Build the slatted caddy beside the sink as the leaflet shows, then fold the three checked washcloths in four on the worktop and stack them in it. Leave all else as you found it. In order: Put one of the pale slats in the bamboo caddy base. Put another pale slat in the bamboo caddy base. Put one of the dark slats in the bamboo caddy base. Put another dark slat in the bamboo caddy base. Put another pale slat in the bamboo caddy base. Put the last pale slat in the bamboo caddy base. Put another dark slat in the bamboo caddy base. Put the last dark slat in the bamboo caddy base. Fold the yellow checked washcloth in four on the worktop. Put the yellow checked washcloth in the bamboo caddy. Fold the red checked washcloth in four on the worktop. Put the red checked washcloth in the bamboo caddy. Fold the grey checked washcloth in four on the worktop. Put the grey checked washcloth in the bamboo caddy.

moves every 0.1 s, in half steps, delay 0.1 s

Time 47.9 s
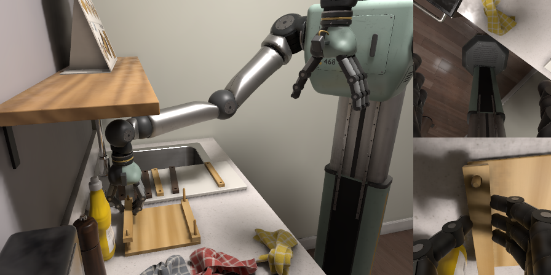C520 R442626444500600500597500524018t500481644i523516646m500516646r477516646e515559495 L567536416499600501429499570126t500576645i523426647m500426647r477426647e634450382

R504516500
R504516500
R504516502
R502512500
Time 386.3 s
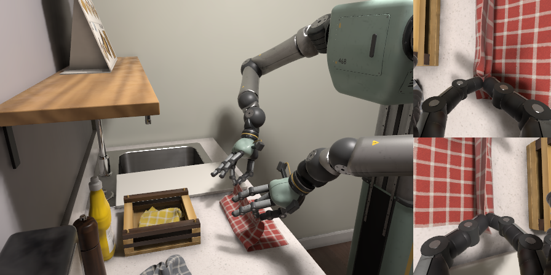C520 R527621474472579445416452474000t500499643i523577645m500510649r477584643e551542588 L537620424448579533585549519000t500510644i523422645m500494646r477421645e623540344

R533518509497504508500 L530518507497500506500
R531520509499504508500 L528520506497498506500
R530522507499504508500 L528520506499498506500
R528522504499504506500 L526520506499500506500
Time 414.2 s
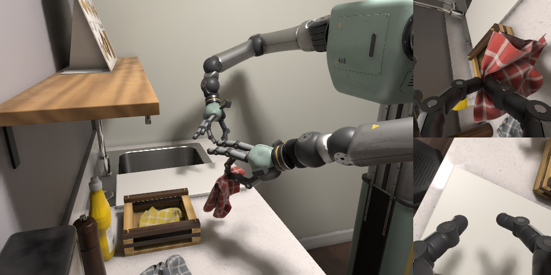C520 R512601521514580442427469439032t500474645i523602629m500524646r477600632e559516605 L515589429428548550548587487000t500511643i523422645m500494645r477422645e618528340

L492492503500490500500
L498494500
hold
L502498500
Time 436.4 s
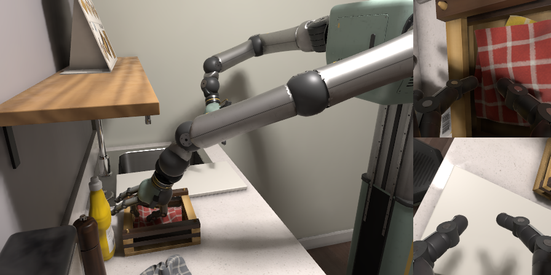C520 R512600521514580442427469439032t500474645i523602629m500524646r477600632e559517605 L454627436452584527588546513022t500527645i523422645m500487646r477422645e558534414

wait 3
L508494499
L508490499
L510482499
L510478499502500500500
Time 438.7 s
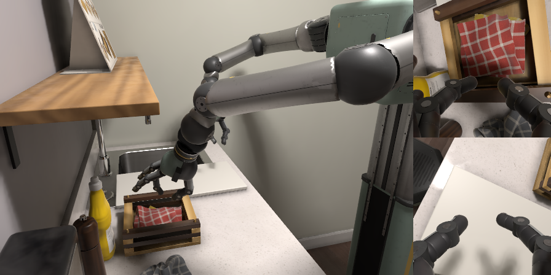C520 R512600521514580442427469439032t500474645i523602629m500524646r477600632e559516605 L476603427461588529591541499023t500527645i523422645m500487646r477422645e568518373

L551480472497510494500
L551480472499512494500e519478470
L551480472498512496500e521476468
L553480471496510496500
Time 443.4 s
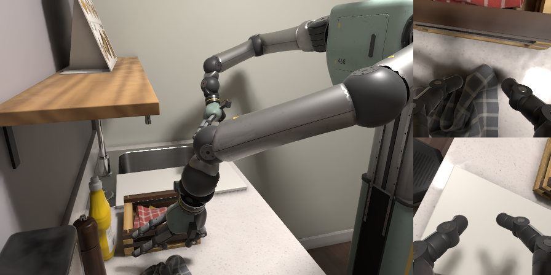C520 R512600521514580442427469439032t500474645i523602629m500524646r477600632e559517605 L482626403473592528593516534043t500532645i523397629m500470647r477397629e571528373

L494520499499508492500
L496518500501506494500
L500518498
L502514498500502500500
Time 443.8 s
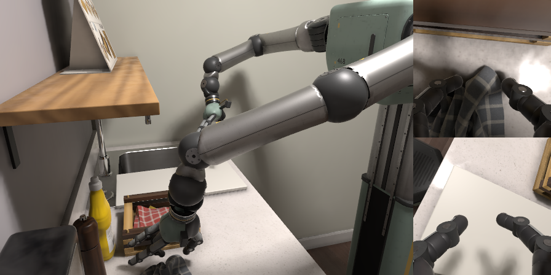C520 R512601521514580442427469439032t500474645i523602629m500524646r477600632e559517605 L480631403481593530595510529043t500532645i523397629m500470647r477397629e564530388

L506514497
L506512499
L506510499
L506506501
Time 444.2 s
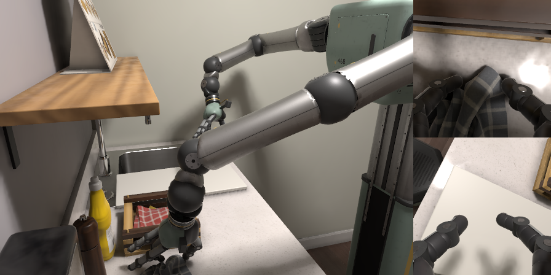C520 R512600521514580442427469439032t500474645i523602629m500524646r477600632e559517605 L480635402481593530595510528043t500532645i523397629m500470647r477397629e562533394

L506504501
hold
hold
hold
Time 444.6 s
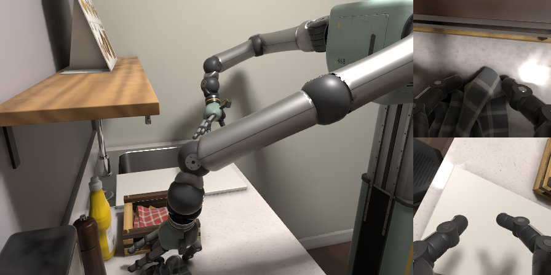C520 R512600521514580442427469439032t500474645i523602629m500524646r477600632e559517605 L480636403481593530595510528043t500531645i523397629m500470647r477397629e561534397

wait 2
Lt500497500m500503500
L506500501t500495500m500505500
hold
Lt500495500m500505500
Lt500495500m500505500
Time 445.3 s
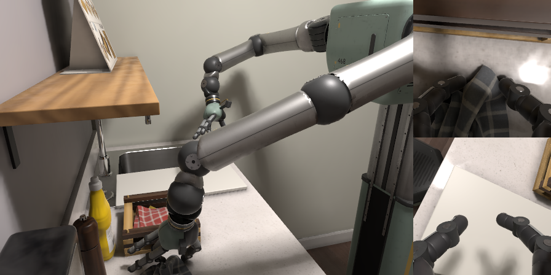C520 R512600521514580442427469439032t500474645i523602629m500524646r477600632e559517605 L480636403481593530595510528036t500528645i523397629m500474647r477397629e561534398

Lt500495500m500505500
Lt500495500m500505500
Lt500495500m500505500
Lt500495500m500505500
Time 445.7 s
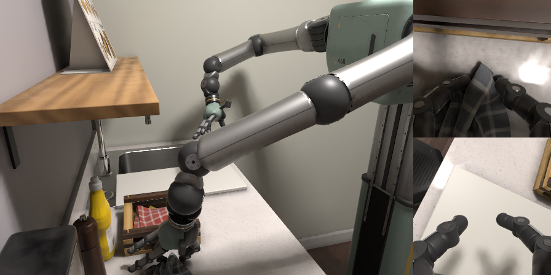C520 R512600521514580442427469439032t500474645i523602629m500524646r477600632e559517605 L480636403481593530595510528025t500523645i523397629m500480647r477397629e561534398

Lt500495500m500505500
Lt500495500m500505500
Lt500495500m500505500
Lt500495500m500505500
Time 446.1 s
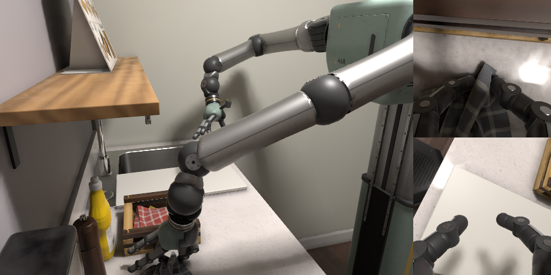C520 R512600521514580442427469439032t500474645i523602629m500524646r477600632e559517605 L480636403481593530595510528014t500518645i523397629m500486647r477397629e561535398

Lt500495500m500505500
Lt500495500m500505500
Lt500495500m500505500
L508496499t500495500m500505500
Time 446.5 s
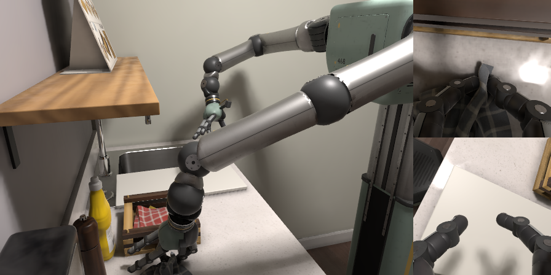C520 R512600521514580442427469439032t500474645i523602629m500524646r477600632e559517605 L480636403481593530595510528003t500513645i523397629m500491647r477397629e561535398

Lt500495500m500505500
Lt500495500m500507499
Lt500494500m500508499
Lt500494497m500510495
Lt500485493i500505504m500523488r500503503
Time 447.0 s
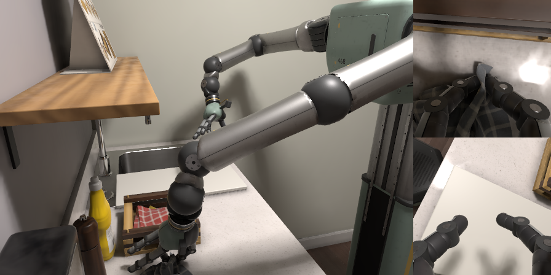C520 R512600521514580442427469439032t500474645i523602629m500524646r477600632e559517605 L480636403481593530595510528000t500511647i523397629m500493649r477397629e561534397

Lt500477487i500506505m500535478r500506505
Lt500480490i500506505m500530483r500507506
Li500506505r500506505
Li500506505r500506505
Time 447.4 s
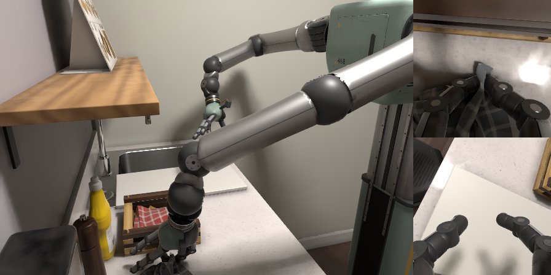C520 R512601521514580442427469439032t500474645i523602629m500524646r477600632e559517605 L480636403481593530595510528000t500510646i523403634m500493648r477403634e561534397

L506500501t500480490i500507505r500507505
Lt500482492i500507504m500527486r500506504
Li500505503m500527485
Lt500479490i500506504m500531482r500504502
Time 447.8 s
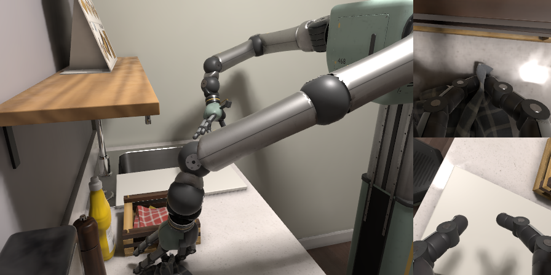C520 R512600521514580442427469439032t500474645i523602629m500524646r477600632e559517605 L480636403481593530595510528000t500510646i523412640m500493648r477411640e561535398

Lt500477487i500507504m500535478r500504502
Lt500474486i500505503m500538475r500504502
Lt500472484i500502501m500541471r500505503
Lt500470482i500501500m500544467r500505502
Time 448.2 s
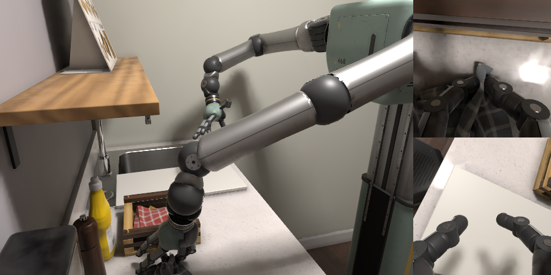C520 R512600521514580442427469439032t500474645i523602629m500524646r477600632e559517605 L480636403481593530595510528000t500510646i523418644m500493648r477416642e561535398

Lr500504502
Li500501500
Li500503501r500503501
Li500504501
Li500503501
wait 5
L508496499
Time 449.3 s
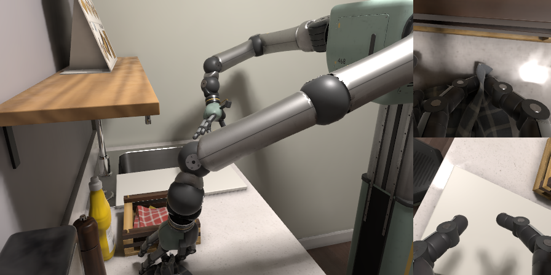C520 R512600521514580442427469439032t500474645i523602629m500524646r477600632e559517605 L480636403481593530595510528000t500510646i523422645m500493648r477422645e561535398

L508492499
L508488499t500472484m500541471
L510484499t500477488i500502501m500534479r500502501
L512482499t500483492i500503502m500526486r500503501
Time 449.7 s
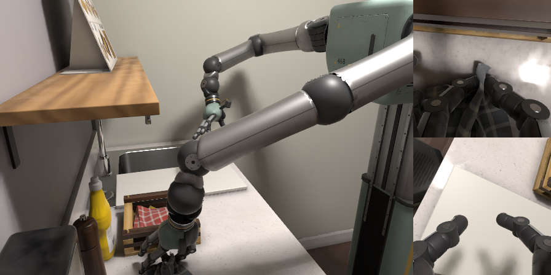C520 R512601521514580442427469439032t500474645i523602629m500524646r477600632e559517605 L480635402481593530595510528000t500510646i523422645m500493648r477422645e562534396

L512482499i500502501m500525487r500502501
L510482499i500499500r500499500
L510484499t500483492
L510484499
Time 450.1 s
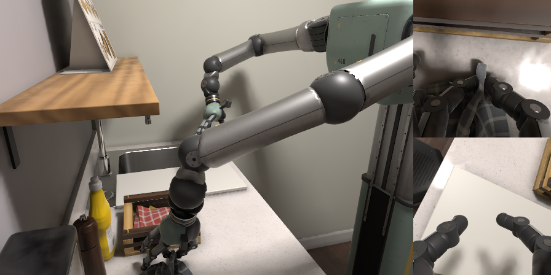C520 R512600521514580442427469439032t500474645i523602629m500524646r477600632e559517605 L481632402481593530595511528000t500510646i523424646m500493648r477424646e563531389

L512482501500500502500
L512480499
L514480497502500504500
L512480499
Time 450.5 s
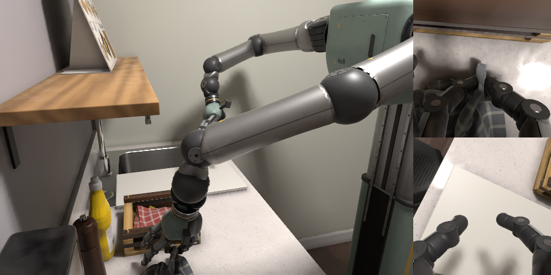C520 R512600521514580442427469439032t500474645i523602629m500524646r477600632e559517605 L482629402480593530595512528000t500510646i523423646m500493648r477423645e566529383

L512482499500500502500
L510482501500502504500
L512482499
L510484499502500502500
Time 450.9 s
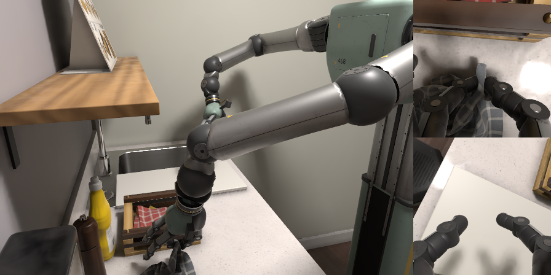C520 R512600521514580442427469439032t500474645i523602629m500524646r477600632e559517605 L483625402477593530595514528000t500510646i523423646m500493648r477423645e569528376

L508488499
L506494499500500502500
hold
hold
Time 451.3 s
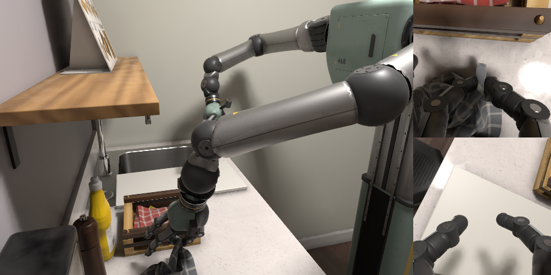C520 R512600521514580442427469439032t500474645i523602629m500524646r477600632e559517605 L484622402476592530595516528000t500510646i523423646m500493648r477423645e571527372

hold
L506496501
L508492499
L512486497502500502500
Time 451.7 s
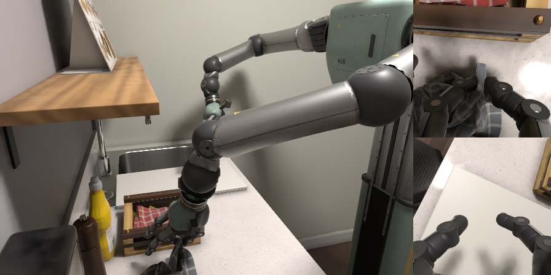C520 R512601521514580442427469439032t500474645i523602629m500524646r477600632e559517605 L485622402476592530595516528000t500510646i523423646m500493648r477423645e572527372

L516480495502502504500
L521478492502502504500
L523474494502502504500
L523472494503502506500
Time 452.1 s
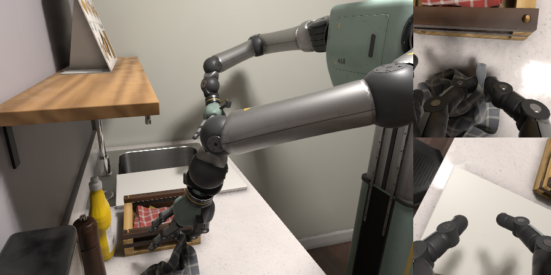C520 R512600521514580442427469439032t500474645i523602629m500524646r477600632e559517605 L487618401474591531595518527000t500510646i523423646m500493648r477423645e575526367

L523470494503502506500
L525472494504502504500
L525470494503504506500e525484472
L525470492
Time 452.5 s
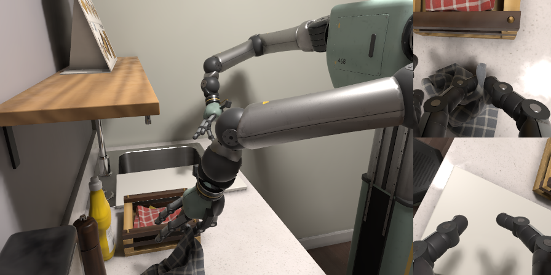C520 R512600521514580442427469439032t500474645i523602629m500524646r477600632e559517605 L492612400470589533594522526000t500510646i523423646m500493648r477423645e582524359

L525470494501502506500
L525470494503502506500
L527470494503502506500
L526468498504502504500
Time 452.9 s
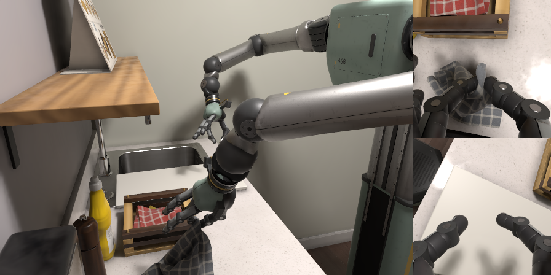C520 R512600521514580442427469439032t500474645i523602629m500524646r477600632e559517605 L497605399466587535593527525000t500510646i523423646m500493648r477423645e591521351

L526468500504504504500
L526466504503504506500
L528466506503502506500
L530466507503502506500
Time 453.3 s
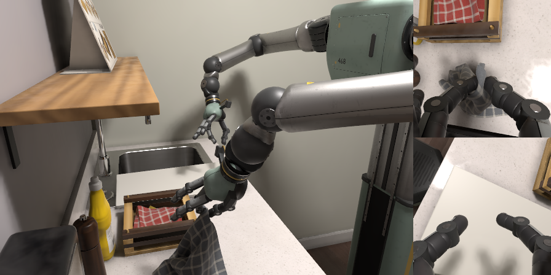C520 R512600521514580442427469439032t500474645i523602629m500524646r477600632e559517605 L502598399463585538593530523000t500510646i523423646m500493648r477423645e598519346

L531464509503504506500
L531464509503504506500
L529464509504504504500
L529464509504502504500
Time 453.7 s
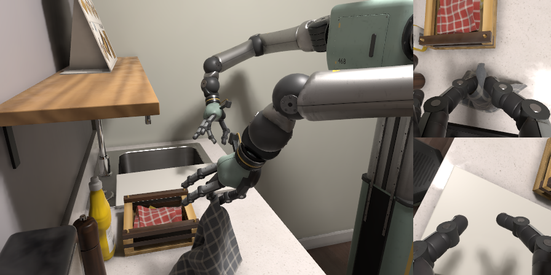C520 R512600521514580442427469439032t500474645i523602629m500524646r477600632e559517605 L508591401460583540592533522000t500510646i523423646m500493649r477423645e603518343

L529464511503502506500
L531464511503504506500
L531464509504504504500
L529464509504502504500e523484490
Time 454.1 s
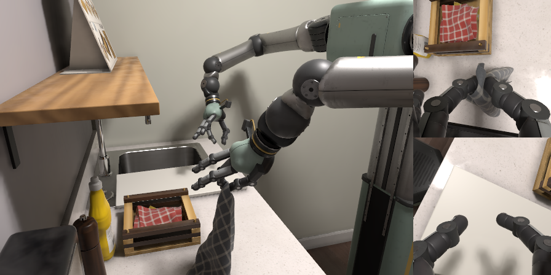C520 R512600521514580442427469439032t500474645i523602629m500524646r477600632e559517605 L514582403458580543591537521000t500510646i523423646m500493649r477423645e612515339

L529466511503502506500
L529466513503504506500
L529466515504504504500
L526466518504504504500
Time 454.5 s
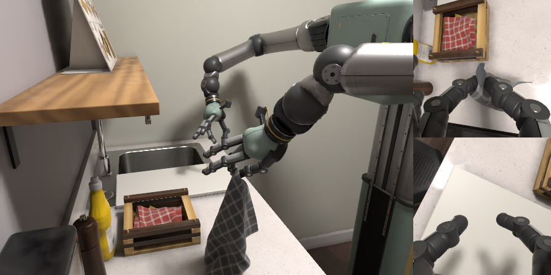C520 R512600521514580442427469439032t500474645i523602629m500524646r477600632e559517605 L520575406455577546589540520000t500510646i523423646m500493649r477423645e618513337

L524468522502502504500
L522468522502502504500
L524468524504504504500
L524468526504504504500
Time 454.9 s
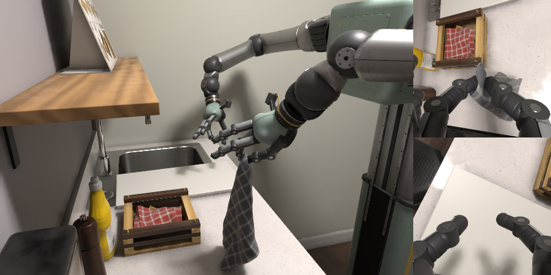C520 R512600521514580442427469439032t500474645i523602629m500524646r477600632e559517605 L525568411454575548588543518000t500510646i523423646m500493649r477423645e622511336

L524468526504502504500
L524468526502502504500
L524470526502502504500
L522472526504502504500
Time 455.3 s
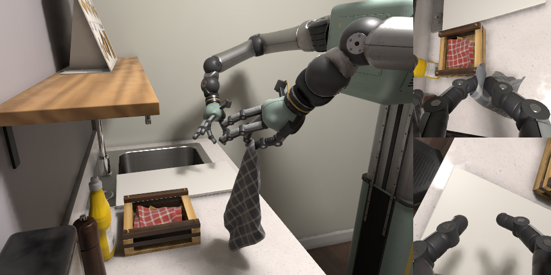C520 R512600520514580442427469439032t500474645i523602629m500524646r477600632e559517605 L529562416452573550587545518000t500510646i523423646m500493649r477423645e623510336

L518476526
L514480525502502502500
L510482525
L506488525502502502500
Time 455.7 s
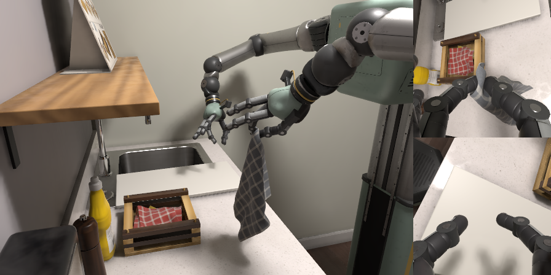C520 R512600521514580442427469439032t500474645i523602629m500524646r477600632e559517605 L532558422451571551587547518000t500510646i523423646m500493649r477423645e624509336

L506490527
L506492527e480494504
L504492524
L504494520
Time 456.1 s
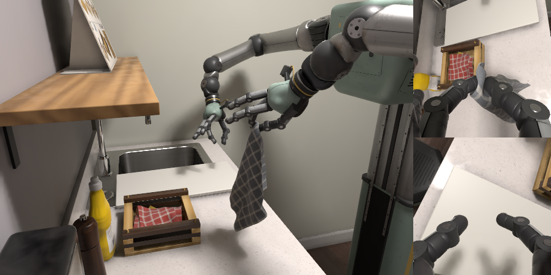C520 R512600520514580442427469439032t500474645i523602629m500524646r477600632e559516605 L532556427451570552586547518000t500510646i523423646m500493649r477423645e621508336

L503496516502502500500
L501496510
L503498506
hold
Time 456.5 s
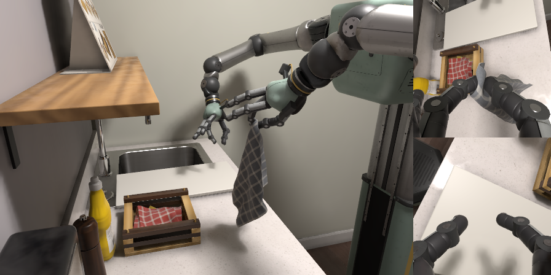C520 R512600521514580442427469439032t500474645i523602629m500524646r477600632e559516605 L532555431452570553587547517000t500510646i523423646m500493649r477423645e618508337

L504498500
hold
hold
hold
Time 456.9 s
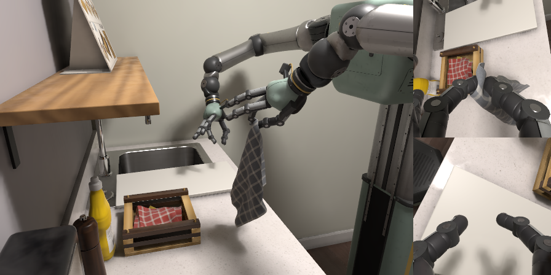C520 R512600521514580442427469439032t500474645i523602629m500524646r477600632e559516605 L532555431452570553587547517000t500510646i523423646m500493649r477423645e617508337

hold
hold
hold
hold
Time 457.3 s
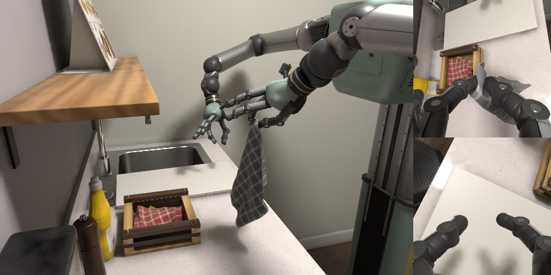C520 R512600521514580442427469439032t500474645i523602629m500524646r477600632e559516605 L532555431452570553587547517000t500510646i523423646m500493649r477423645e617508337

hold
hold
hold
hold
hold
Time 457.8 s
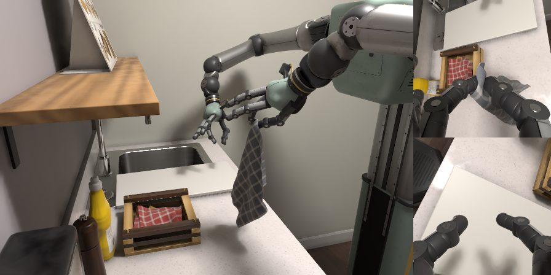C520 R512600521514580442427469439032t500474645i523602629m500524646r477600632e559516605 L532555431452570553587547517000t500510646i523423646m500493649r477423645e617508337

hold
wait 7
R507498495498504500500
R513498487496506498500
R520496480490510495500
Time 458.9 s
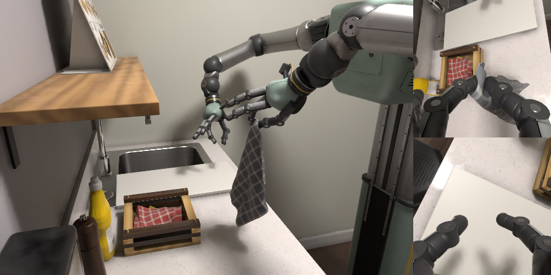C520 R512600520514580441426469440032t500474645i523602629m500524646r477600632e559516605 L532555431452570553587547517000t500510646i523423646m500493649r477423645e617508337

R527494470487514493500
R531494463483520492500
R536496459481522490500
R538496457481522490500
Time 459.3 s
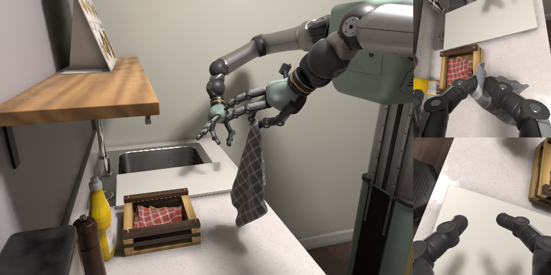C520 R517600514511574433419468451032t500474645i523602629m500524646r477600632e563517608 L532555431452570553587547517000t500510646i523423646m500493649r477423645e617508337

R538494455479524490500
R538494455479524490500
R538494457479524490500
R538494457479522490500
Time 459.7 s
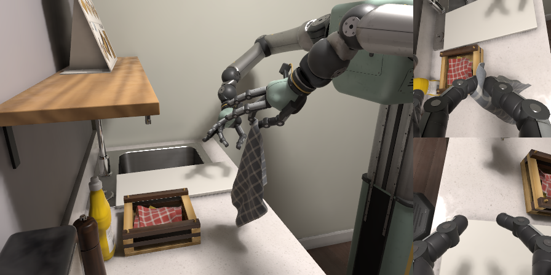C520 R525599504504563422409469471032t500474645i523602629m500524646r477600632e568518611 L532555431452570553587547517000t500510646i523423646m500493648r477423645e617508337

R538496455479522490500
R538496455479524490500
R538496455481524490500
R536496455481522490500
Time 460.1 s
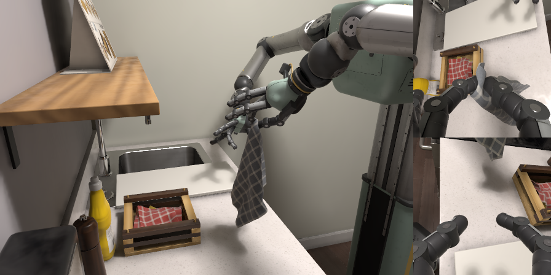C520 R532598494494550414404473491032t500474645i523602629m500524646r477600632e571520612 L532555431452570553587547517000t500510646i523423646m500493648r477423645e617508337

R534496455481520490500
R530498456485518493500
R526498458487516493500
R524498458487514493500
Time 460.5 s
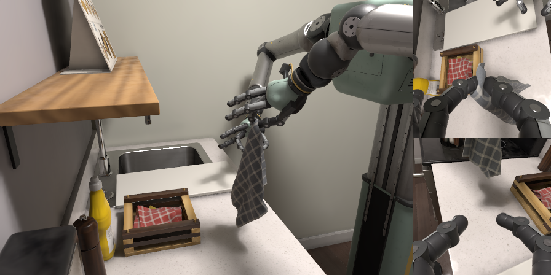C520 R538597485484540410402480509032t500474645i523602629m500524646r477600632e571527610 L532555431452570553587547517000t500510646i523423646m500493648r477423645e617508337

R524498456486514495500e488540481
R522500458488514495500
R522500458488514495500
R522500458488514495500
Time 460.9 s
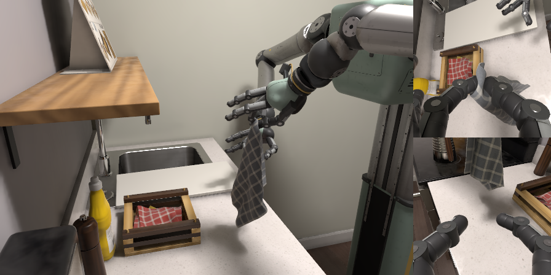C520 R543597475476532409403487521032t500474645i523602629m500524646r477600632e569535606 L532555431452570553587547517000t500510646i523423646m500493648r477423645e617508337

R522500458489514493500
R522500458489514493500
R522500458488512495500
R519500464490512495500
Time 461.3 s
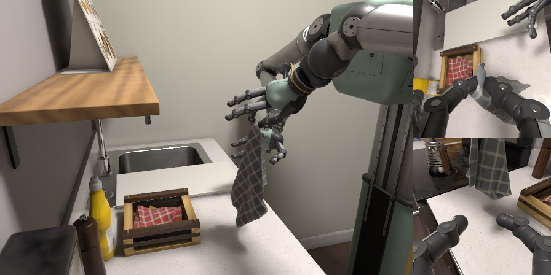C520 R547597466468526409405494532032t500474645i523602629m500524646r477600632e570547600 L532555431452570553587547517000t500510646i523423646m500493648r477423645e617508337

R517498469492510495500
R514498477494508497500
R509498485496506500500
hold
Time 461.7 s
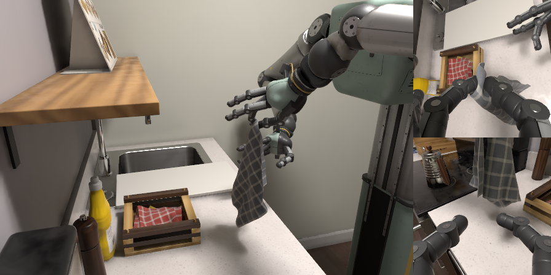C520 R550597459462522410408499539032t500474645i523602629m500524646r477600632e571556595 L532555431452570553587547517000t500510646i523423646m500493649r477423645e617508337

hold
hold
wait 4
R504498502
hold
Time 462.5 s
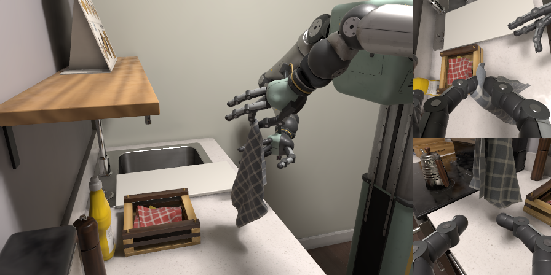C520 R550597458461521410408499540032t500474645i523602629m500524646r477600632e572557594 L532555431452570553587547517000t500510646i523423646m500493649r477423645e617508337

hold
hold
R500500502498498500500
R496500504498496500500 L502498502500504500500
R493500507500494500500 L502498502500508500500
